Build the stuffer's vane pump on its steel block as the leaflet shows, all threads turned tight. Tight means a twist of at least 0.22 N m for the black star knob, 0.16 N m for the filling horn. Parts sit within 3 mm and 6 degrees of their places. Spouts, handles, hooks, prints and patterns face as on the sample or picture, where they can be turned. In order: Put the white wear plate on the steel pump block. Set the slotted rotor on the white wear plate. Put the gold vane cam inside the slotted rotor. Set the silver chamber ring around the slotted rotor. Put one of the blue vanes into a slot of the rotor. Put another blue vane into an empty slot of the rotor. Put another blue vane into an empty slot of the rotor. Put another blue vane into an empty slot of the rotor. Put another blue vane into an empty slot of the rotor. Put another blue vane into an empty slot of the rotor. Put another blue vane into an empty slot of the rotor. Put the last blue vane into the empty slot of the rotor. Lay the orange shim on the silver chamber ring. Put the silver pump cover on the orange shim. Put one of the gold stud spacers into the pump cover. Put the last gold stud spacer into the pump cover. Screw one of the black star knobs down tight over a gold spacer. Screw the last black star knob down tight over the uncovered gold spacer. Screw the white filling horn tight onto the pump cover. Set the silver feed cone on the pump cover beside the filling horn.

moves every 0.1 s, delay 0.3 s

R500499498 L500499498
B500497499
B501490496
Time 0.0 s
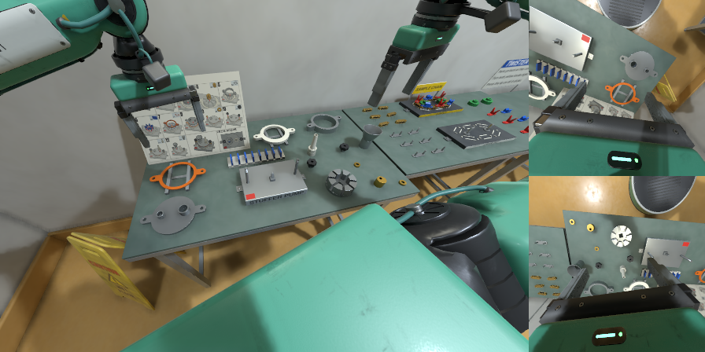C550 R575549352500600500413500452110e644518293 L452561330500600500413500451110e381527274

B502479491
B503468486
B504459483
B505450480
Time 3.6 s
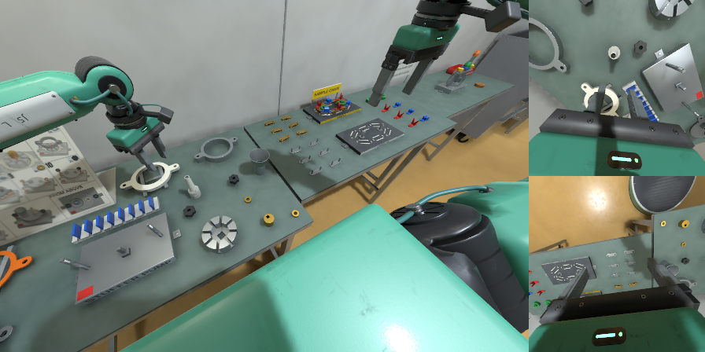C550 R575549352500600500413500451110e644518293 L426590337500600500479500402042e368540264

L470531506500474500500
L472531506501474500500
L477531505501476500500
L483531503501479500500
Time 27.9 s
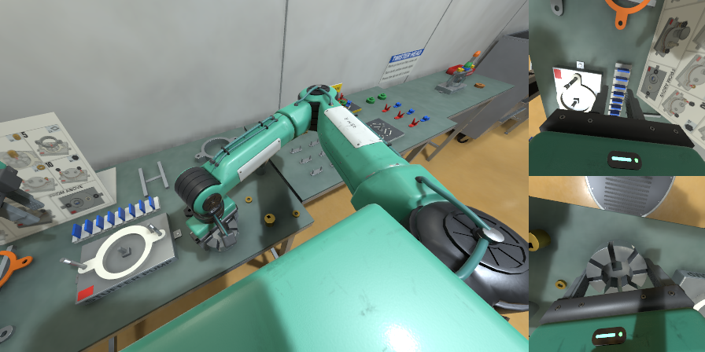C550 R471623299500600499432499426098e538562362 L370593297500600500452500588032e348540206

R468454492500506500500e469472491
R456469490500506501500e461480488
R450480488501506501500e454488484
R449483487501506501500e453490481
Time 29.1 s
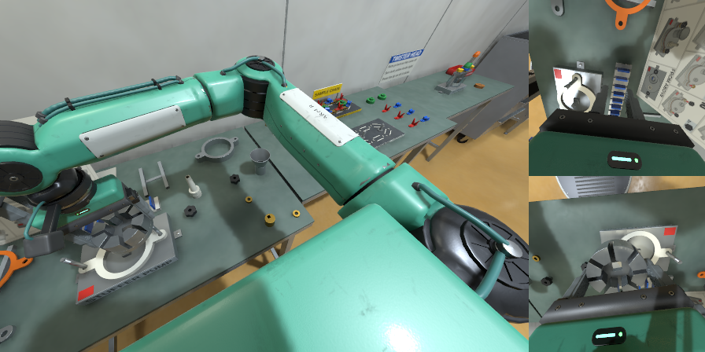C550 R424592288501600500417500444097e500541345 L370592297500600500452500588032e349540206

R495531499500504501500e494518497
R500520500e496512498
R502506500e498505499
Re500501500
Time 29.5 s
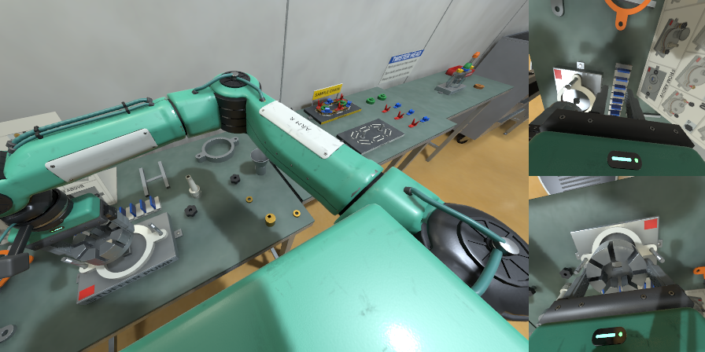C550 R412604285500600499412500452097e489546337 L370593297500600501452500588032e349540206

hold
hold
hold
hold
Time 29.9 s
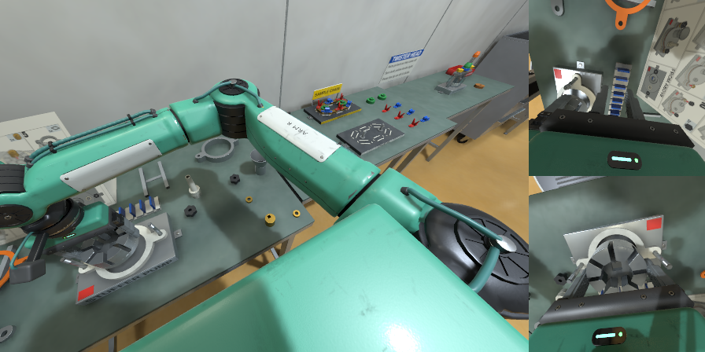C550 R411608285499600499412499452097e488549337 L370592297500600501452500588032e349540206

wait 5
R502495499
R502497499500501500500
R502499498
R502500498
R502500498
R502500499
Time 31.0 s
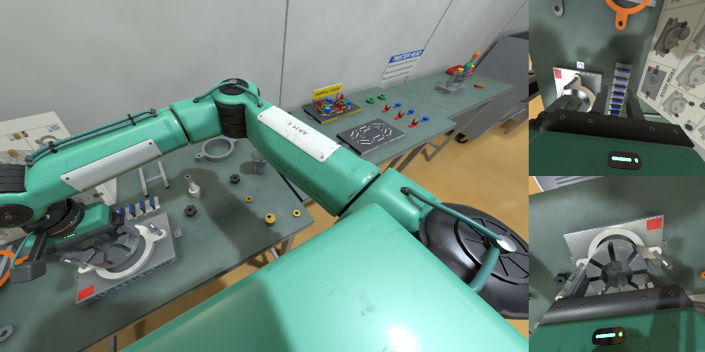C550 R411608285500600499412499453097e488549337 L370592297500600501452500588032e349540206

R502500500
R502500500
R502499500
R502499499
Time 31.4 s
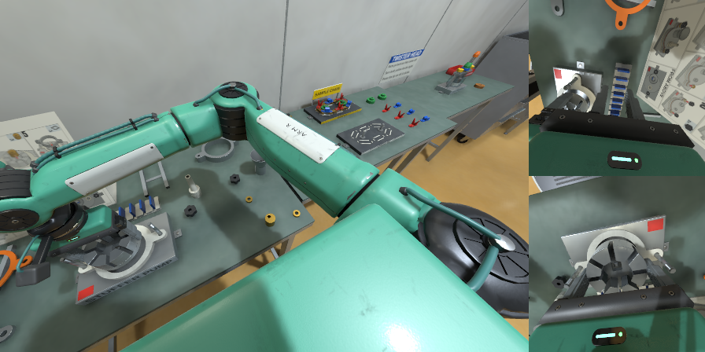C550 R411611284500600499412499453097e488551337 L370592297500600501452500588032e349540206

R501499499
R501500499
R501500499
R502500499
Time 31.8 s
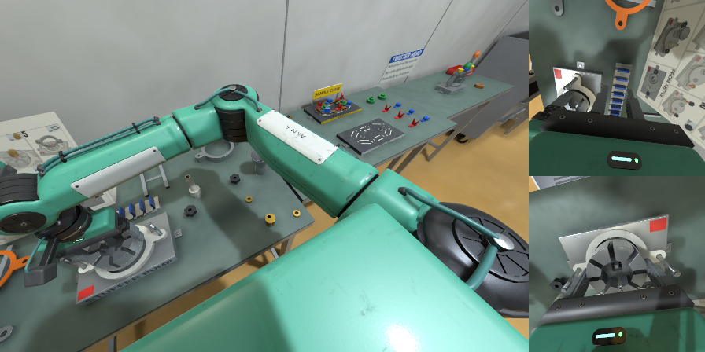C550 R412613285500600499412499453097e488552337 L370592297500600501452500588032e349540206

R502500500
R502500500
R502499500
R501500499
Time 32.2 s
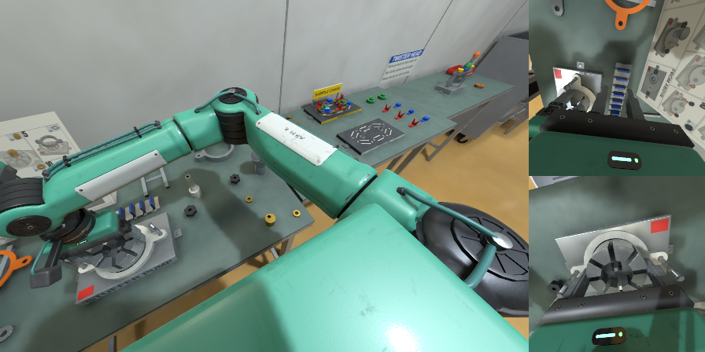C550 R411616284500600499412499453097e488553337 L370592297500600501452500588032e349540206

R502499499e497501498
R502497499e498500498
Re500498500
hold
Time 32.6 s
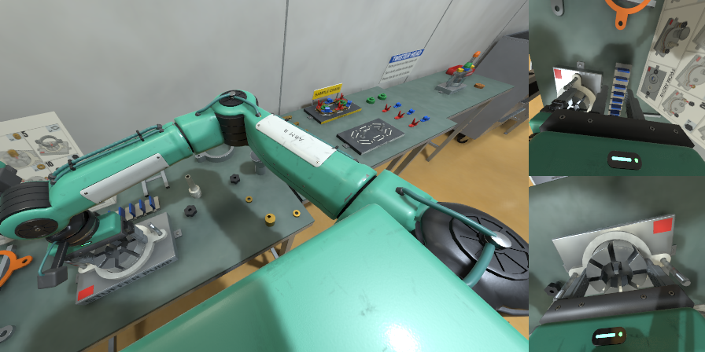C550 R412618285500600499412499453098e488555337 L370592297500600501452500588032e349540206

hold
R501500499501500500512
hold
hold
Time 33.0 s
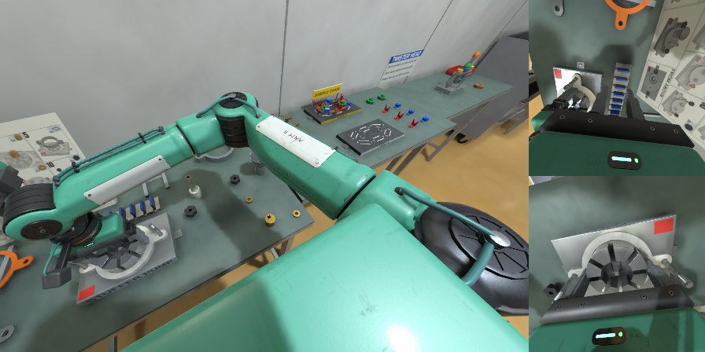C550 R412620285500600499412499453098e488556337 L370593297500600501452500588032e349540206

hold
hold
hold
hold
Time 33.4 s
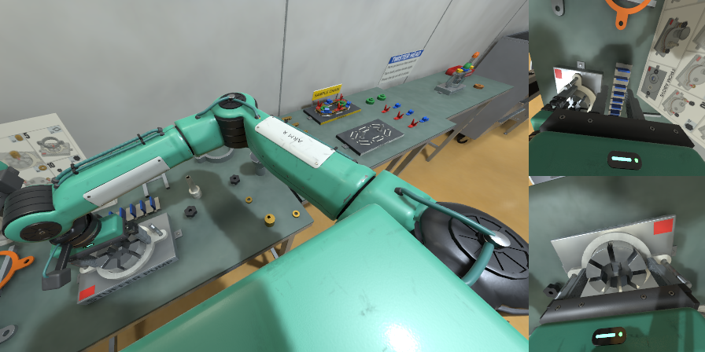C550 R411620285499600500412499453110e487556337 L370593297500600501452500588032e349540207

R502490499
R502479499
R501464500e500480499
R502453502e501474499
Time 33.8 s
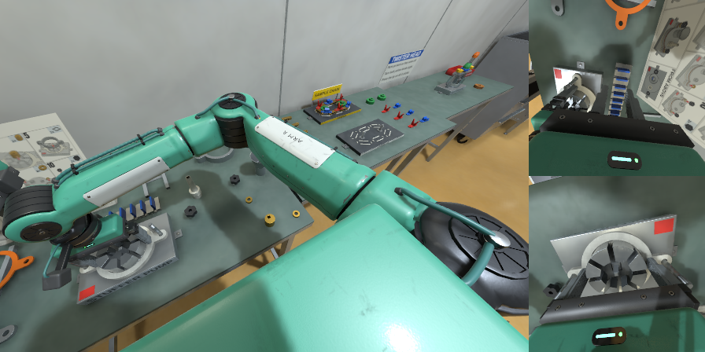C550 R411620285500600500412500453110e487556337 L370593297500600501452500588032e349540206

R504451512500496500500e509475505
R507457525500491500460 L502497500500500500514
R509476539500485500460 L503490500
R510494547500482499460 L506483501500502500500
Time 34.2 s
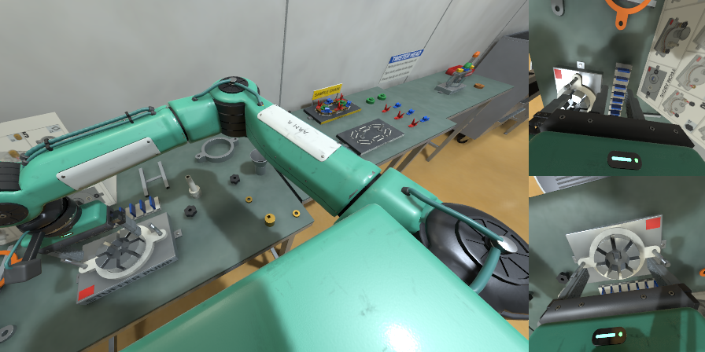C550 R411604285499600500412500453110e488548337 L370593297500600501452500588032e349540206

R511506550500481499461 L522483502500506500500
R511508551500481500500 L541490503500511500500
R511508551500481500500 L554499505500514500500e504490524
R511508552500481500500 L558506505500515500500
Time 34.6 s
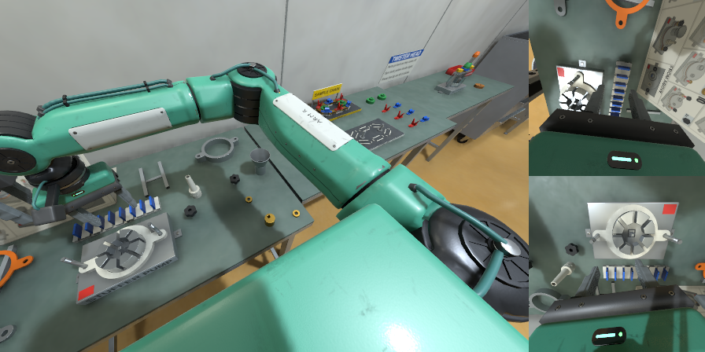C550 R414596302500600500424499435057e496544343 L372588298501600501454500589046e349539207

R511508551500481500500e520504512 L558510505500515500500
R511508551500481500500 L558511505500515500500
R511507551501481500500 L558510505500515500500
R513508551501480499500 L559510504500516500500
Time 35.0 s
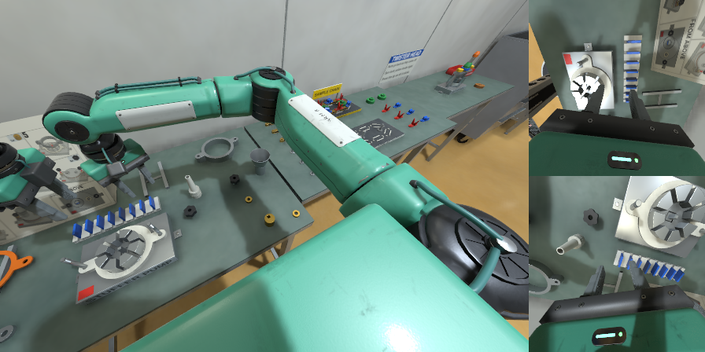C550 R418601324499600499445499417046e506548351 L393589300500600500473500596046e350535215

R516508549500480499500 L559510505500516499500
R519508546500481500500 L558510505500515499500e518497546
R524508545500481500500 L559511505500515500500e522497549
R528507543501481500500 L559510505500515500500e525498549
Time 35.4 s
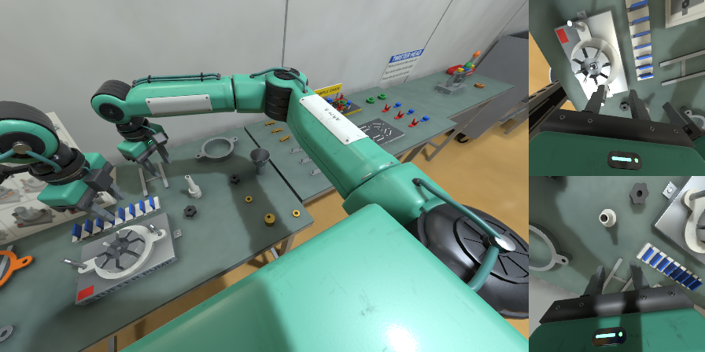C550 R423604345499600499470499405046e514550355 L416594302499600500494500600046e354534231

R532508541501481500500 L559511505500516499500e529501549
R533508539500481500500 L558510505500516499500
R534509539500481500500 L557510504500515500500
R534508540500480500500e526506506 L558510504500515500500
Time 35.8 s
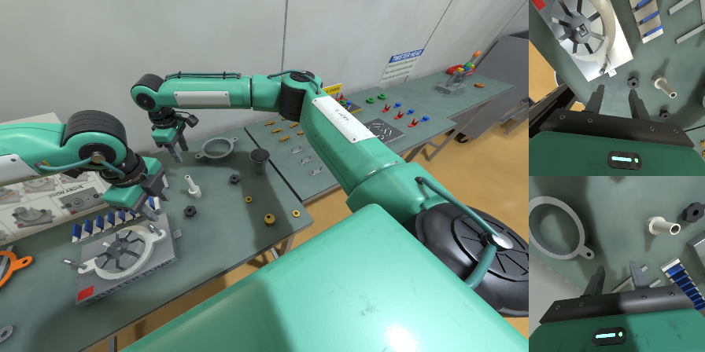C550 R432609364499600499497499400046e524553359 L440599305500600500516500599046e362533251

R535508539500480500500e524503505 L558511505501515500500
R534508538501481500500 L557511505501515499500
R534508539501481500500 L557511504500515499500
R533507539500481500500 L557510504500516499500
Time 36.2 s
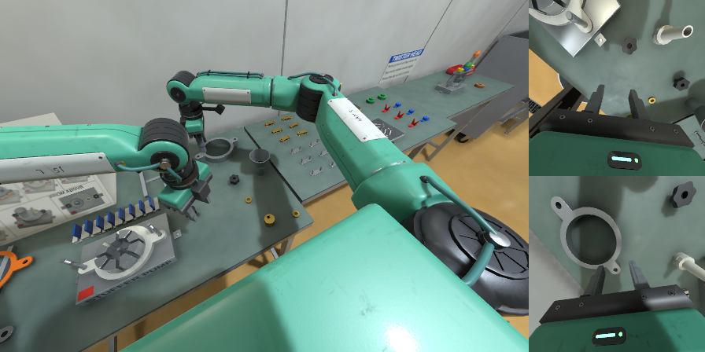C550 R446613381499600499525499403046e536556362 L464604307499600499538501593046e377534271

R533508538500481499500 L557510505501516500500
R530508535501483499500e513504500 L555511504501515500500
R520511524501488500500e507503500 L548514503500513500500
R510513511501494500500 L537518502500512499500
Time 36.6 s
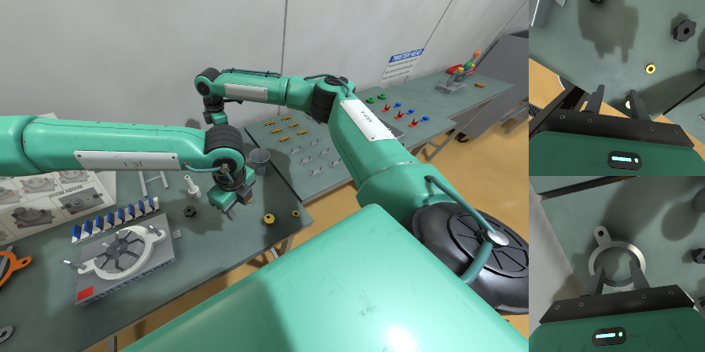C550 R460617397498600499550500413046e546557364 L487608310500600500558501582046e396537287

R502509502 L521520501501509499500
L508518500501506499500
R499499498500500500500 L501511499
hold
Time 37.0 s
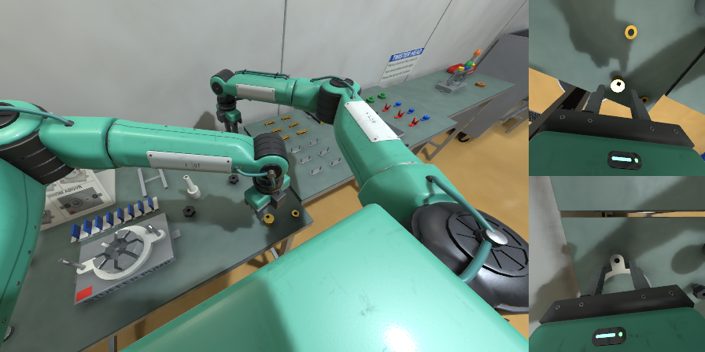C550 R467622406498600499562501422046e550558364 L505615312499600499572501569046e414541297

R500499499 L500499498500500500500
hold
hold
hold
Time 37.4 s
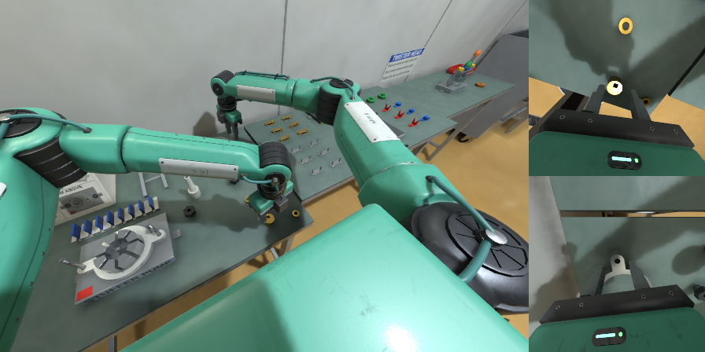C550 R467622406498600499562500422046e551559364 L506619312500600500574500567046e417544298

R499498498 L498499498
R498498497
L498499498
hold
hold
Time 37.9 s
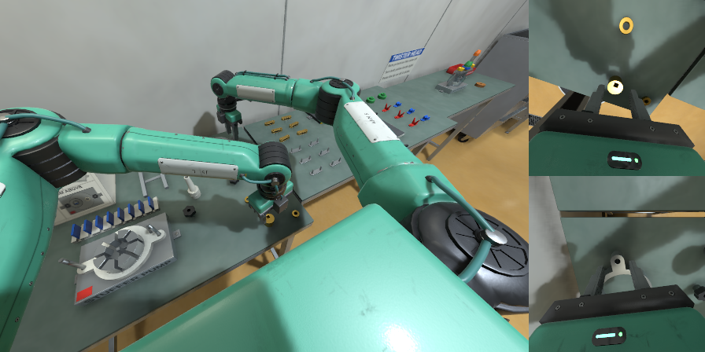C550 R467622406498600499562500422046e550559364 L506619312500600500574500567046e417544298

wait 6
L500502499
L500504498
L499507497500499500500
L499509497
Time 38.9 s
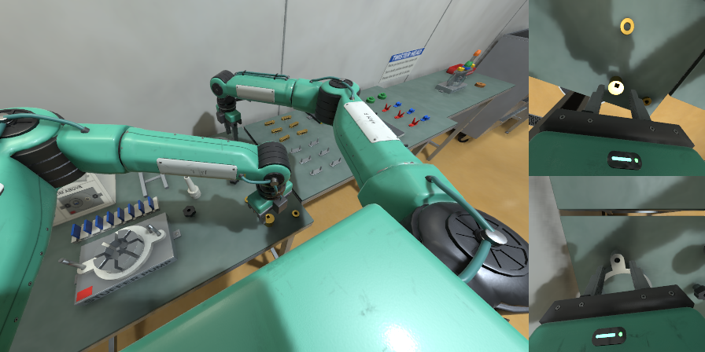C550 R467622406498600499562500422046e550559364 L506619311500600500574500567046e417544298

L499508498
L499506499
hold
hold
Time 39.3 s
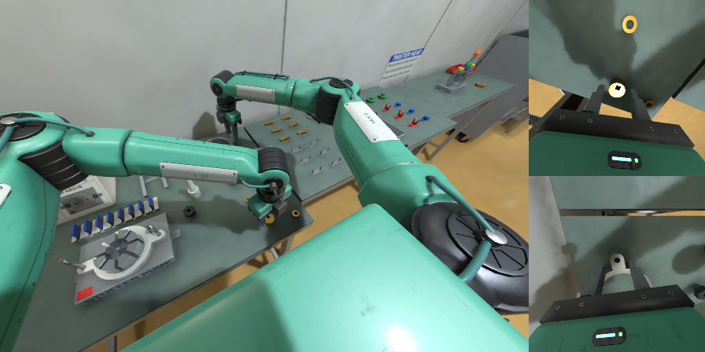C550 R467622406498600499562500422046e550559364 L506622311500600500574500568046e417546298

hold
L500499498501500500460
L500499498501500500460
L500499499500500500464
hold
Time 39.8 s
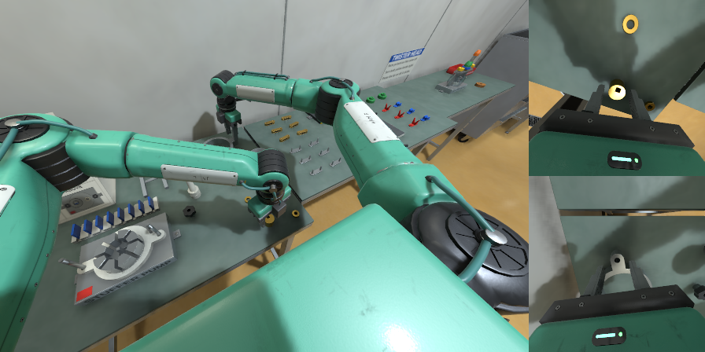C550 R467622406498600499562500422046e550559364 L506623311500600500574500568046e417547298

hold
hold
L500491498
L498481498500503500500
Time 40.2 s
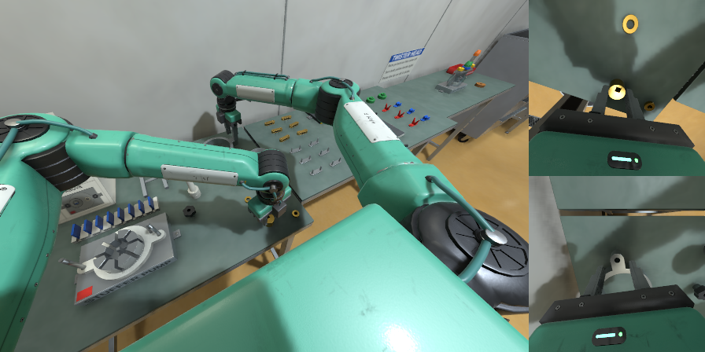C550 R467622406498600499562500422046e550559364 L506623311500600500574500568031e417547298

L490468497500511500500
L480461494501520500500
L469467491501527500500
L462479489500532500500
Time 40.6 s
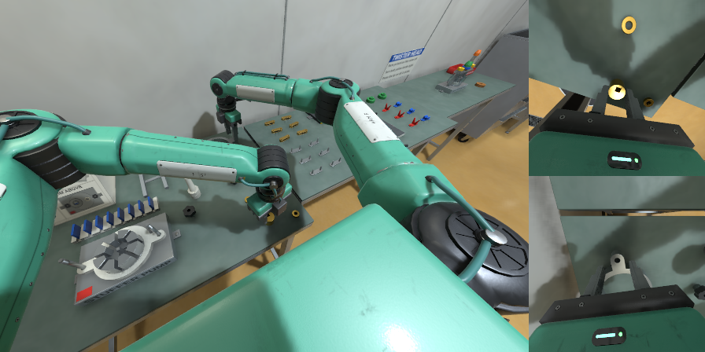C550 R467622406498600499562500422046e550559364 L505619311500600500576500565031e416545298

L459487489499534500500
L459488489500535500500
L459488489500534500500
L459488489500534500500
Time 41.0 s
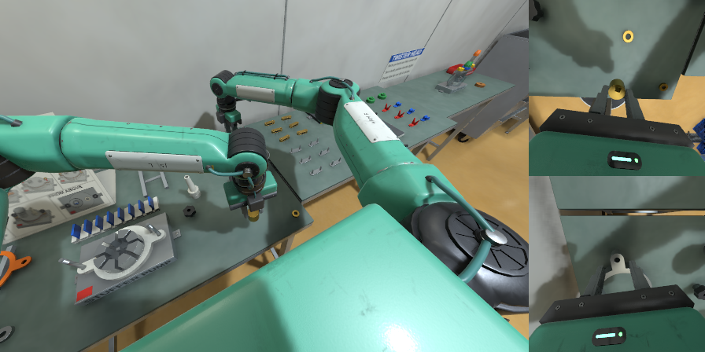C550 R467622406498600499562500422046e550559364 L492607307500600501595500530031e404539292

L459488488500534500500
L459488488500535500500e464499470
L459488489500535500500
L459488489500534501500
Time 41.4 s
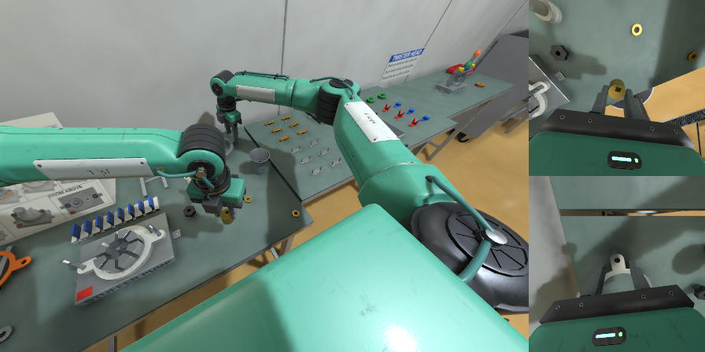C550 R467622406498600499562500422046e550559364 L476603303500600500598500482031e388539282

L459488488500535501500
L460488489500534500500
L460488489500535500500
L459488489500534500500
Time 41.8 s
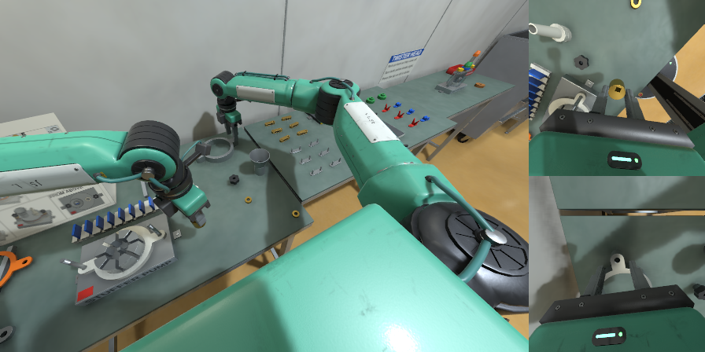C550 R467622406499600499562500422046e551559364 L459599298500600500578500437031e373539269

L459487489500535500500
L459488489500535500500
L460488489500535500500e480504458
L460488489500535501500
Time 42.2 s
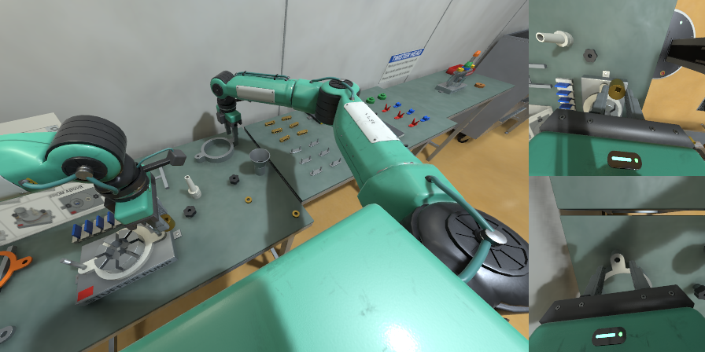C550 R467622406499600499562500422046e551559364 L442594294500600500539500408031e361542253

L461489489501534501500
L463492489500534500500
L467500490500534500500
L473510493500534500500
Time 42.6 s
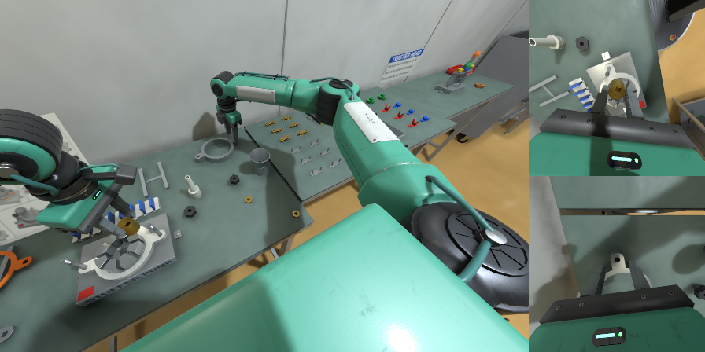C550 R467622406499600499562500422046e551559364 L425589290500600500490500401031e353544235

L483526495500533501500e494516481
L492536497500530501500
L498533498500523501500
L500522499500515500500
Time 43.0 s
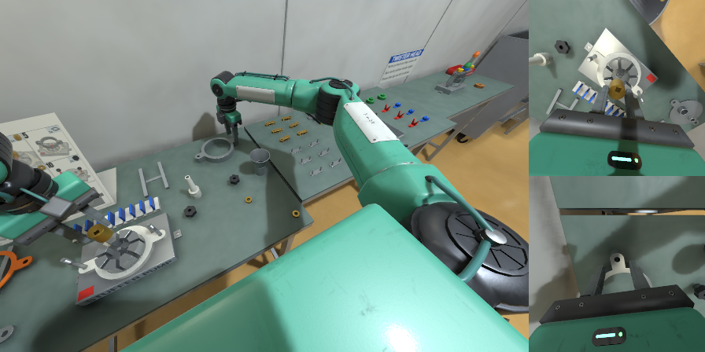C550 R467622406499600499562500422046e551559364 L412592286501600500444501417031e349549221

L501510499501507500500
hold
L501499499
L501499500500500500500
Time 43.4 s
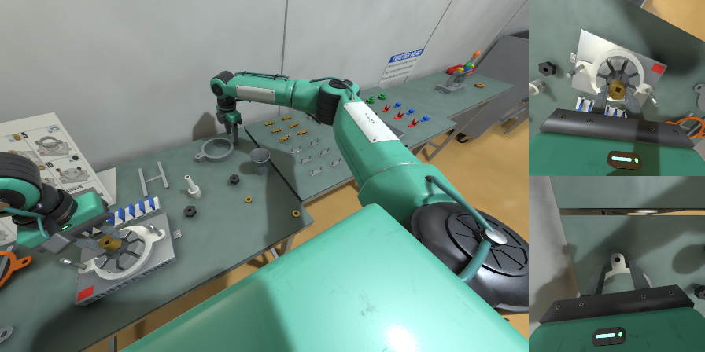C550 R467622406499600499562500422046e551559364 L411604286500600500423500436031e348555218

hold
hold
hold
hold
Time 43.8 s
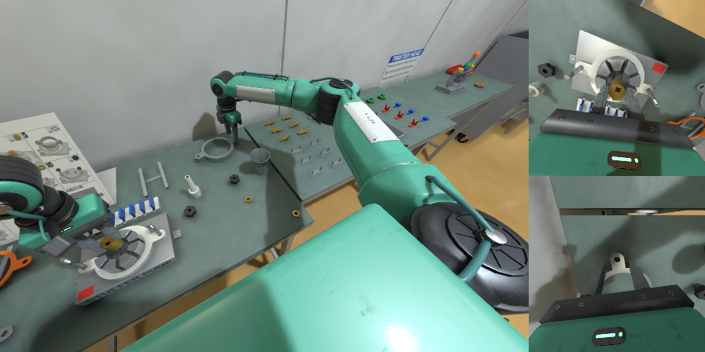C550 R467622406499600499562500422046e551559364 L410604286500600500422500437031e348555217

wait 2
L501499499
L501500499500500501500
L501501499
L501502499
L501503499
L500504499
L501505499
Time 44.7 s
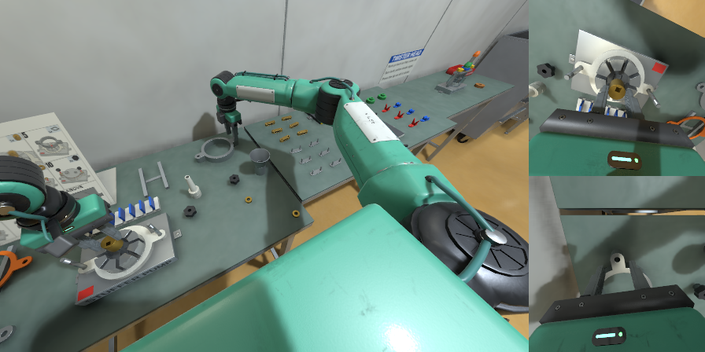C550 R467622406499600499562500422046e551559364 L411605286499600500422500437031e348555218

L501505499
L501504500
L501505499
L501505499
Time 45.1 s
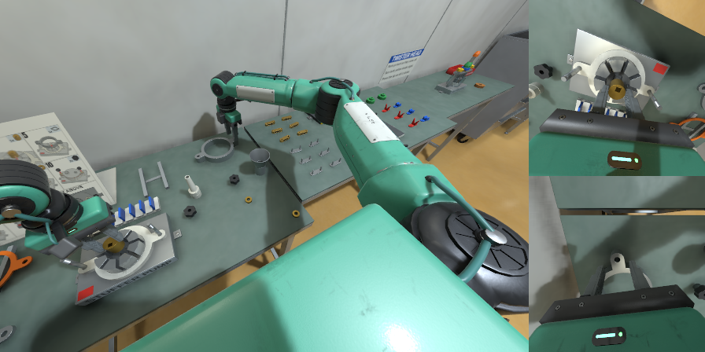C550 R467622406499600499562500422046e551559364 L410607286499600500423500437031e348556217

L501505499
L501504499
L501504499
L501503499
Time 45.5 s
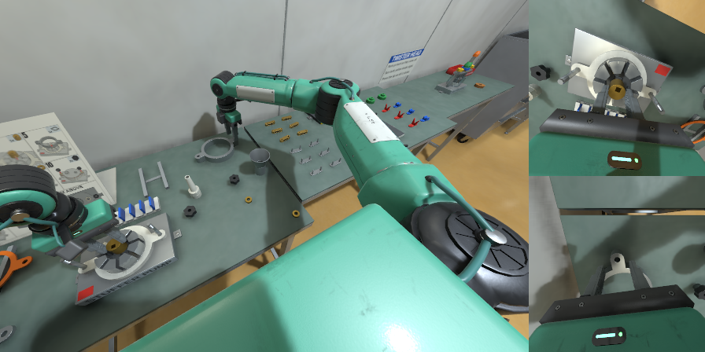C550 R467622406499600499562500422046e551559364 L411609286499600500422500437031e348558217

hold
hold
hold
hold
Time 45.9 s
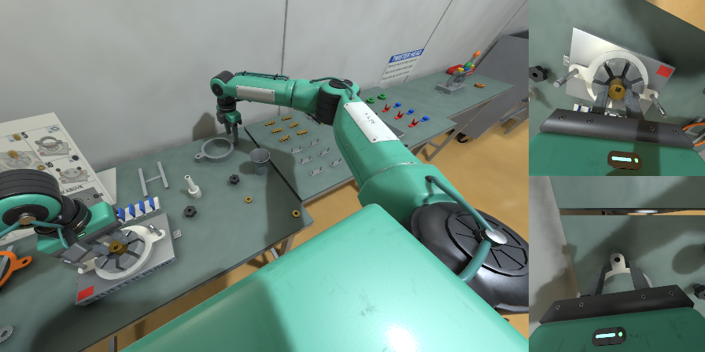C550 R467622406499600499562500422046e551559364 L411612286499600500422500437031e348559217

hold
L502499500
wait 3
L502499499500500500510
L502499499500500500509
hold
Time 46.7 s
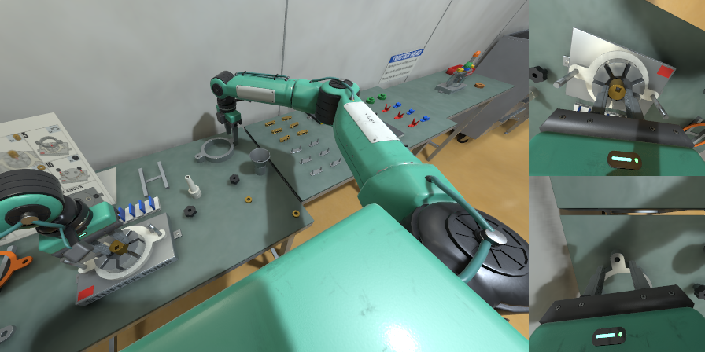C550 R467622406499600499562500422046e551559364 L411612286499600500422500437031e348559218

hold
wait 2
L500491500
L501483502500496500500
L504480512500483500500e502490515
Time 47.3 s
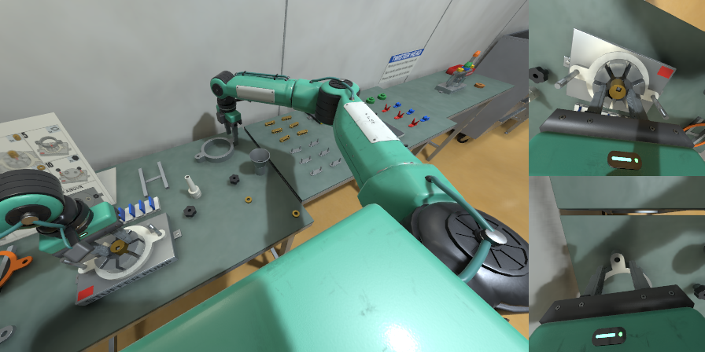C550 R467622406499600499562500422046e551559364 L411612286499600500422500437040e348559218

L507484522500469500506e506489526
L509492530500460500500
L510499532500455500500
L510502533501454500500
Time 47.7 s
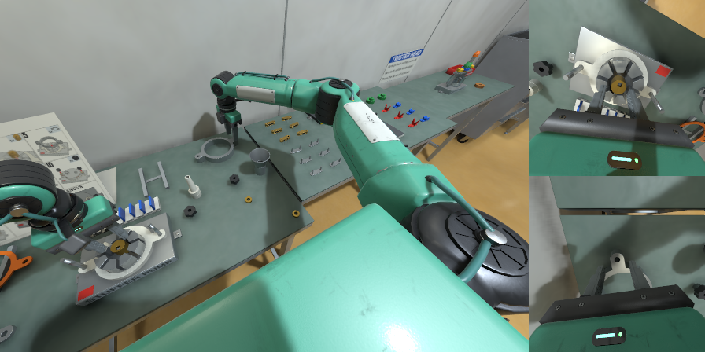C550 R467622406499600500562500422046e551559364 L411607288500600500429500430040e348557220

L510503533501454500500
L510503532501454500500
L511503532501453500500e514499532
L510503533501453500500
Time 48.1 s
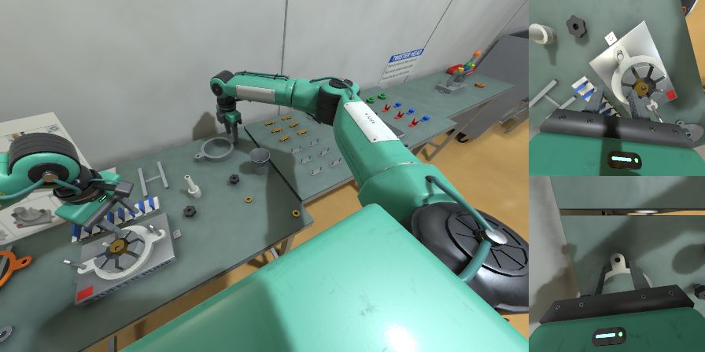C550 R467622406499600499562500422046e551559364 L415605301500600500482500402046e351555233

L510502533501453500500
L509503532500454500500
L510503532500454500500
L510503533501453500500
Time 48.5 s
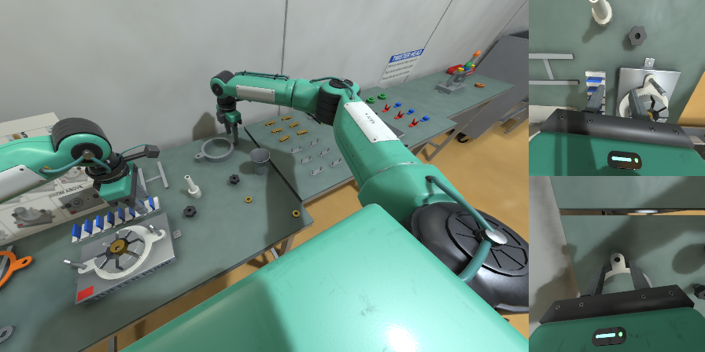C550 R467622406499600499562500422046e551559364 L419607315500600500547500412046e356555246

L510503532501453500500e517500526
L509502532501454500500
L509502532501454500500
L510503533500454500500
